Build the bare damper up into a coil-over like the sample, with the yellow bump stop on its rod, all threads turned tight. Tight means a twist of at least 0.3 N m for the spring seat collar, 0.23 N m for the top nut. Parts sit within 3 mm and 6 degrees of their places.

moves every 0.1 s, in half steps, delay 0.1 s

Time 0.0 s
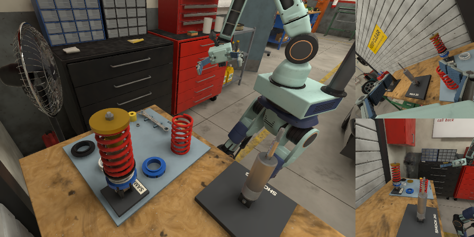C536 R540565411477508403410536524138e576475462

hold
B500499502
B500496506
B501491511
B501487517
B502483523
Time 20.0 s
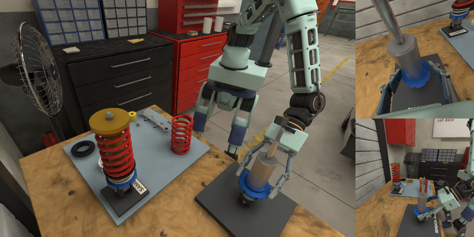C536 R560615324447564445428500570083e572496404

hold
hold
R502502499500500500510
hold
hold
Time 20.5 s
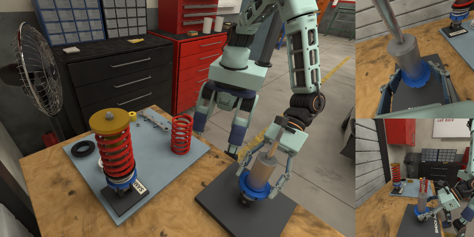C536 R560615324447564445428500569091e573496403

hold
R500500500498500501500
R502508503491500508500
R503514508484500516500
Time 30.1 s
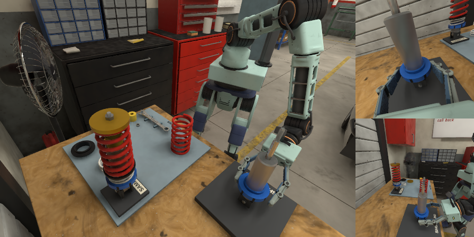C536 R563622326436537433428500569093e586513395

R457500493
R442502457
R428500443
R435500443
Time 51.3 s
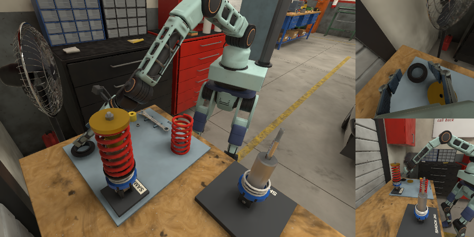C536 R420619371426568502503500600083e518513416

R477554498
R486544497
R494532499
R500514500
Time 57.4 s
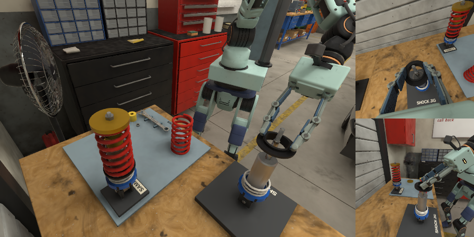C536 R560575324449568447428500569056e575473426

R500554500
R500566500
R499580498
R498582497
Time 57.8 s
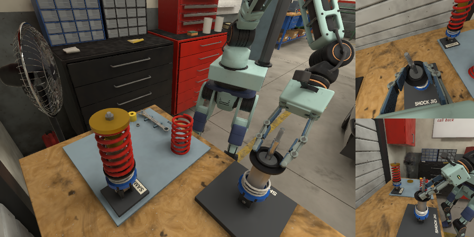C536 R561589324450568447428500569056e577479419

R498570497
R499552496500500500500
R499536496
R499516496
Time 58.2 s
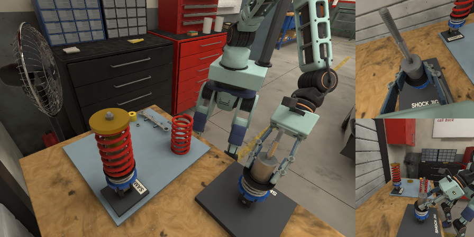C536 R561602324449568447428500569056e578484413

hold
hold
R498504497500500500516
hold
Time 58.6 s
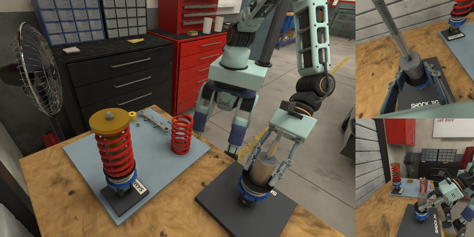C536 R561604324449567446428500569056e579486412

hold
hold
hold
hold
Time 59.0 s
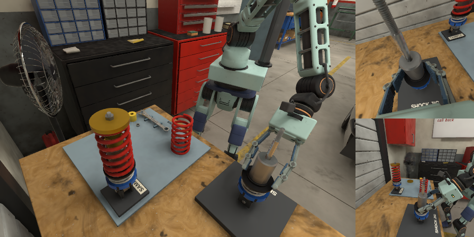C536 R560604324449567446428500569072e579486411

R508496509
R524488525
R540476545
R545470564500502500500
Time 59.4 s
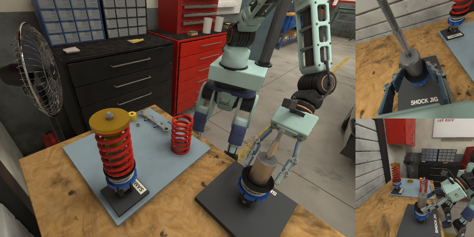C536 R564602328449568446428500569072e580484413

R523470574502506499500
R478476575502514499500
R439486570502518499500
R418494560502520499500
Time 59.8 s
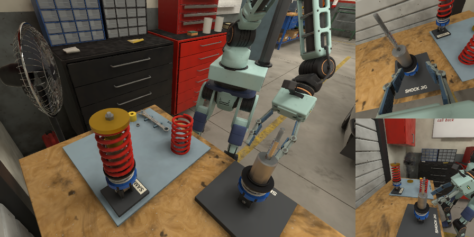C536 R564596343446568450432501573072e581476422

R411496550502520499500
R408496550502520499500
R409498552502518499500
R408498553502518499500
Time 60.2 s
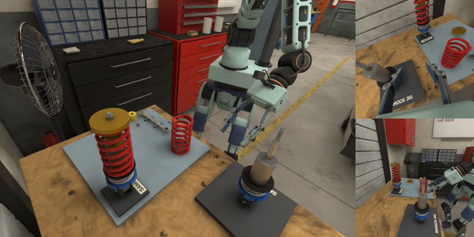C536 R545596355441569458443501582072e576472428

R408498550502520499500
R408496550502520499500
R409496552502520499500
R409496552502520499500
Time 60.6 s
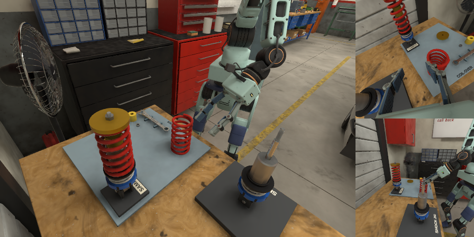C536 R525595366437570468455501589072e570469432

R411498550502518499500
R411498550502518499500
R409500554500520500500
R410502556500520500500
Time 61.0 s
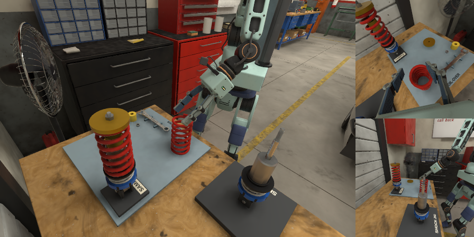C536 R505594377434571478469500595072e564468435

R413508557502518499500
R414510558502518499500
R419516559500520500500
R422524563500520500500
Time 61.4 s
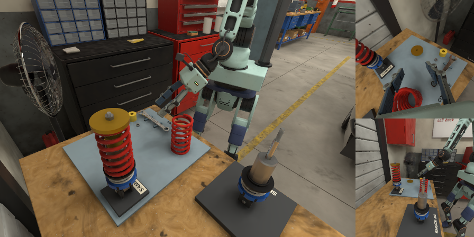C536 R484597392432572489485500599072e556469436

R425532565500518500500
R432538568499516498500
R439546570499516498500
R444552571500516500500
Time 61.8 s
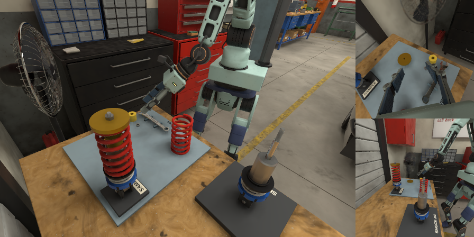C536 R471604405432573497496500600072e549473433

R449554568502514499500e437536489
R452552564500512500500
R460544556500512500500
R474532540500508500500
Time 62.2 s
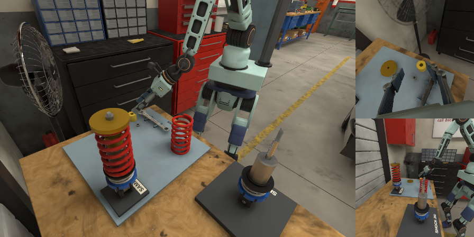C536 R459617421432573505508500600072e533482430

R486518522500504500500
hold
hold
hold
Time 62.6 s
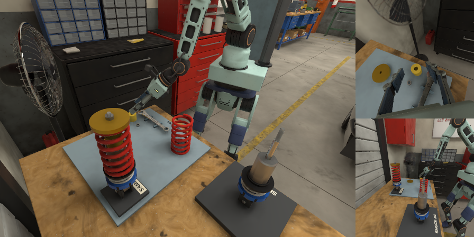C536 R457619424432573506509500600072e530484430

hold
hold
R485512503500492500490
R473528503500486500500
R473546503499486498500
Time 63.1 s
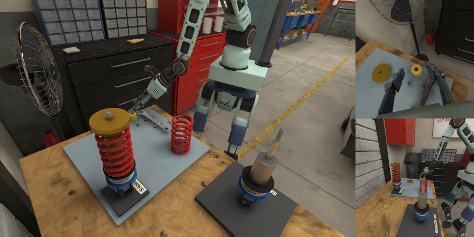C536 R455622424432574503504500600062e526486432

R481552501500488500500
R493548500
R498536501
R500518500
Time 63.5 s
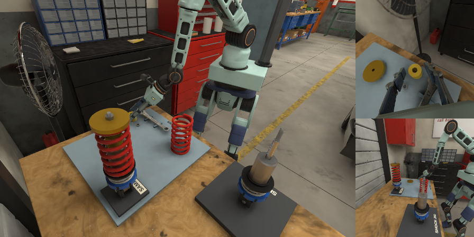C536 R452632424432574500499500600062e518494431

R500506500
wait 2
R502500499500500500460
R500500500500500500460
R500500500500500500460
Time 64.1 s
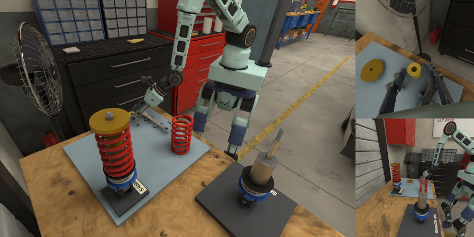C536 R452633424432574500499500600061e517495431

R500500500500500500460
R500500500500500500460
R500500500500500500490
R500500500500500500490
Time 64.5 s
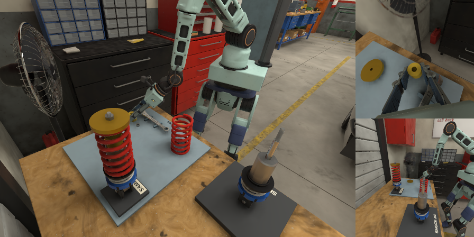C536 R452633424432573500499500600037e517495431

R500500500500500500490
R502488499
R503466498
R514446488500496500500
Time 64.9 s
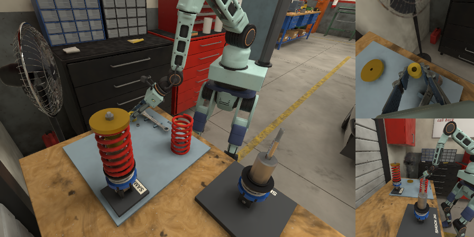C536 R452632424432573500499500600037e518494431

R530432473500492500500
R547434459500490500500
R558444446500488500500
R565452439500486500500
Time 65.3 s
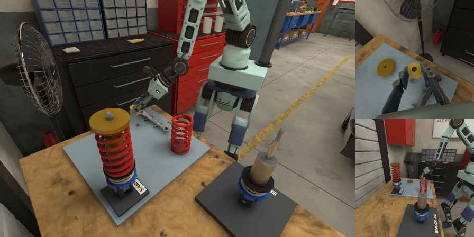C536 R458619419432574496494500600037e529483434

R567454438500484500500
R566454441500486500500
R565454439500486500500
R565454439502484499500
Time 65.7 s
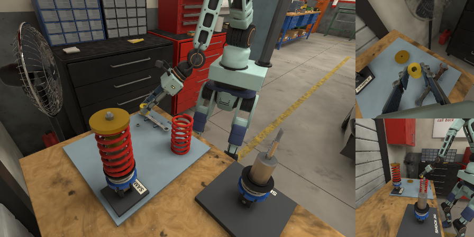C536 R472608406433573488483500599037e543474435

R566456441502484499500
R566454441499486498500
R565454439499486498500
R563454440500484500500
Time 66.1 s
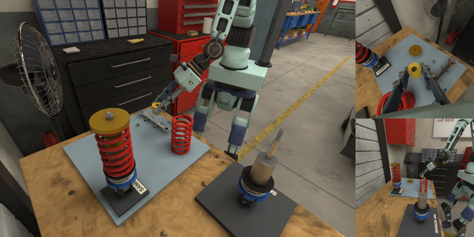C536 R487598393435574481472500596037e555468439

R565454439500484500500
R566454441500486500500
R566454441500484500500
R565454439500484500500
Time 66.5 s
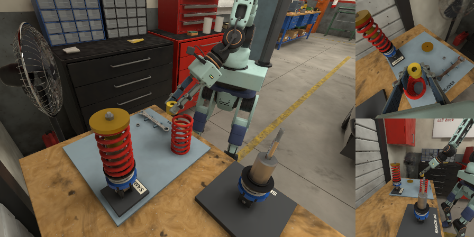C536 R501588379438574474461500592037e563464445

R565454439499484498500
R565456442502486499500
R563454440500484500500
R567452438500484500500
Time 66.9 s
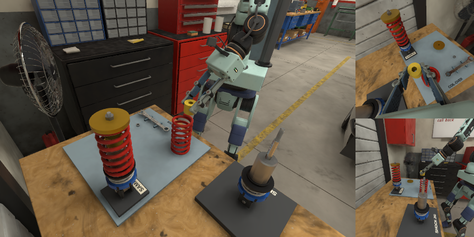C536 R515578366441574467451500587037e567462449

R563454440500484500500
R565452439499484498500
R563454440499486498500
R565452439500484500500
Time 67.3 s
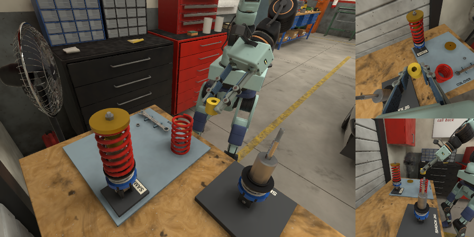C536 R531566351446574459440500580037e570461450

R563454440500484500500
R566456441500484500500
R567458438498486501500
R565470439498488501500
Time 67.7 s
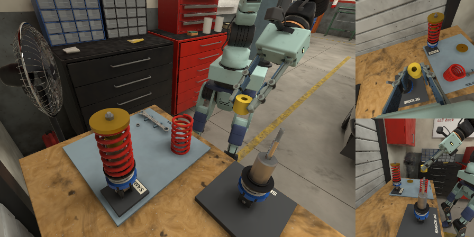C536 R544557339451574454432500573037e571462448

R565486439499492498500
R556498448499496498500
R539504461
R522504478
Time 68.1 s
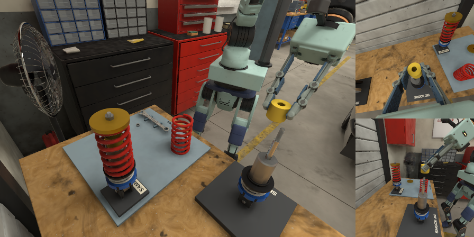C536 R558553326453574452428500569037e573466438

R507502493
hold
hold
hold
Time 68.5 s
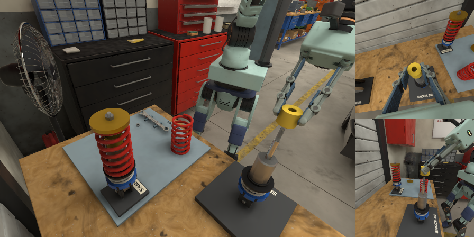C536 R560554324454574451428500569037e574467437

hold
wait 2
R502514499
R501532497
R501544497
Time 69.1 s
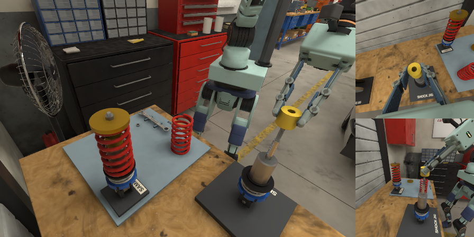C536 R560556324454574451428500569037e574467437

R499548498
R500554500
R500558500
R500566500
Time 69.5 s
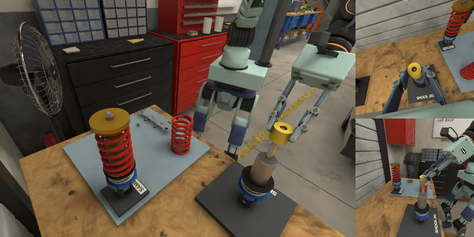C536 R560567324454574451428500569037e574469432

R499570498
R499558498
R499540498500500500500
R499518498
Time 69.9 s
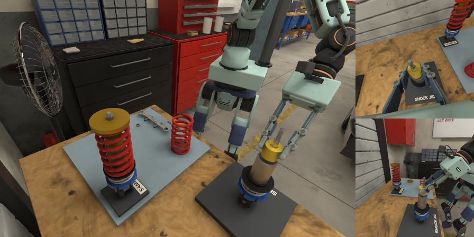C536 R560581324453574451428500569037e576474425

hold
hold
R499504498502500499540
R499504498502500499540
R499504498502500499540
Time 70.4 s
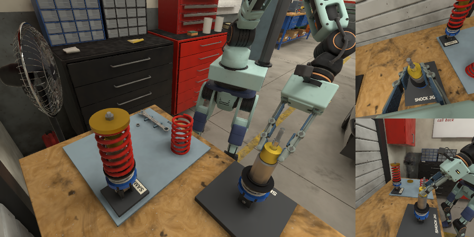C536 R560581324453573451428500569039e576474425

R500500500500500500540
R501498502500500500540
R500498500500500500535
hold
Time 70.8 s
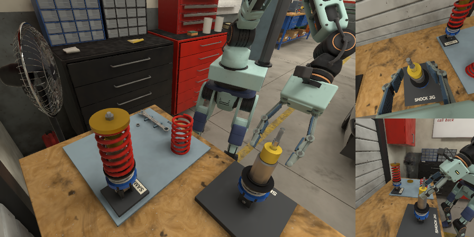C536 R560582324453574451428500569082e576474425

hold
hold
hold
R508496509
R523488523
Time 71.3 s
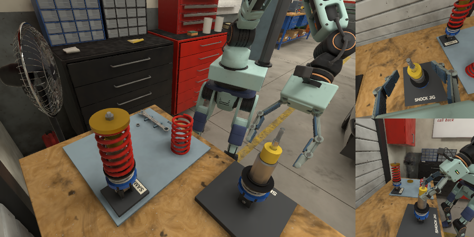C536 R560582324453574451428500569103e576474425

R538480542
R548478560
R533488574500506500500
R504508582500512500500
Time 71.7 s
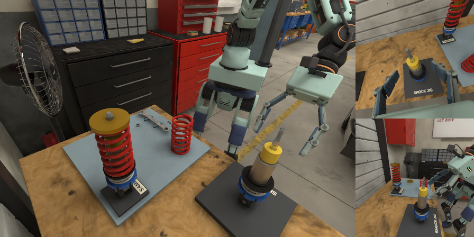C536 R569577334453573451428501569103e579468434

R473530578502514499500
R450544570502516499500
R440552562503516501500
R439552560501516502500
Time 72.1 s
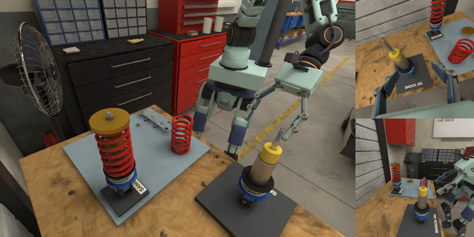C536 R563583349449574455434501576103e579467437

R438552561500518500500
R439552560500518500500
R440552562502516499500
R439550560502516499500
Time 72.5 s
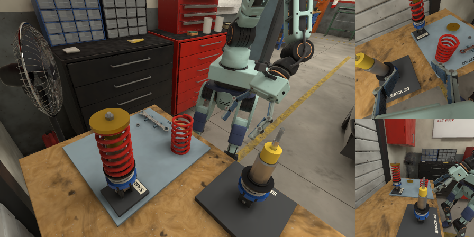C536 R550594363444574462445501583103e578468435

R439550560500518500500
R439552560500516500500
R441550559500516500500
R446546556500516500500
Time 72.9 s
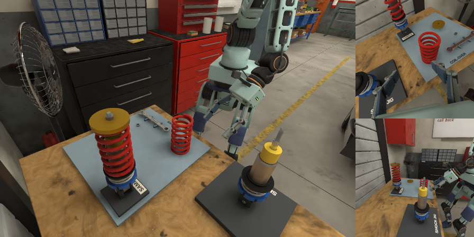C536 R535607378440574470456501590103e575472427

R454538546501512502500
R469528533503508501500
R483514518502506499500
R493506507
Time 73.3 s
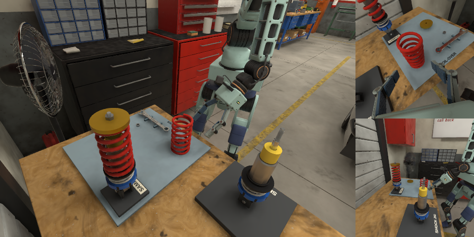C536 R527614387438574476464500593103e572476422

hold
hold
hold
hold
R486506493e500508490
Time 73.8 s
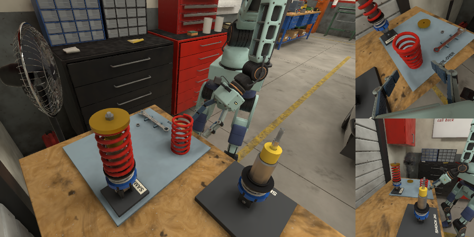C536 R526615387438575477465500594103e572476422

R468514485
R455520480
R448520477
R449516479
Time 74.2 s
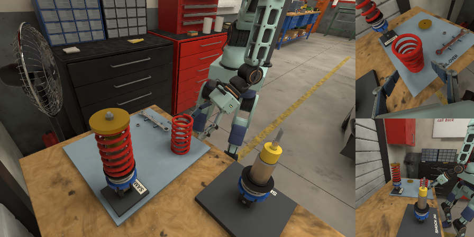C536 R519618384438575477465500594103e568480417

R454512483
R464508486
R473504489498500501500
R487502495
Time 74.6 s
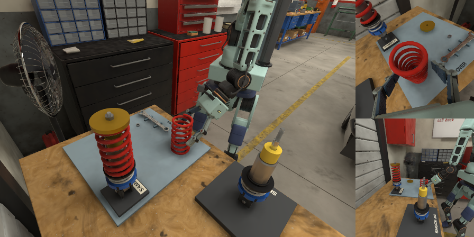C536 R510620380438575477465500594103e564482416

R494500499
hold
hold
R500500500500500500460
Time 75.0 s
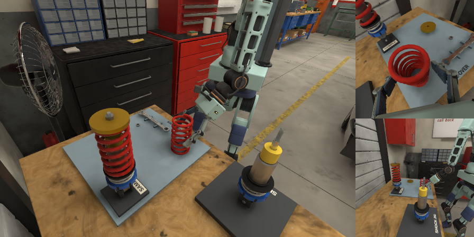C536 R508621380437574477465500594103e563483415

R502500499500500500460
R500500500500500500460
R500500500500500500460
R500500500500500500460
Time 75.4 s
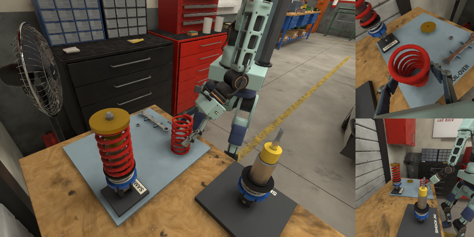C536 R509621380437574477465500594080e563483415

R502500499500498500490
R502496499500498500490
R503476498500500500490
R505450497500500500500
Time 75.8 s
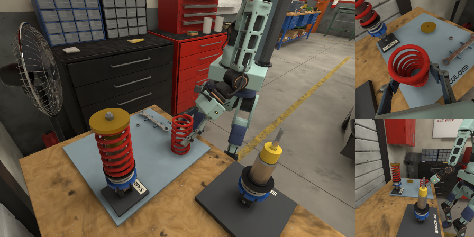C536 R509621380438575477464500593080e563482416

R511422488498496501500
R525406476498492501500
R537408465500490500500
R541416458498488501500
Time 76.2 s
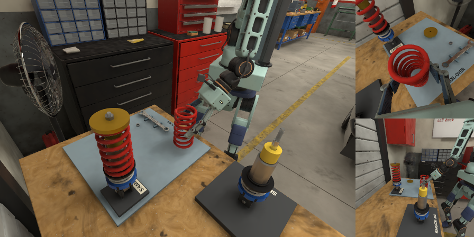C536 R512604376439575474461500592080e569470430

R542418455498486501500
R542420455499486503500
R544418454498486501500
R545418453498486501500
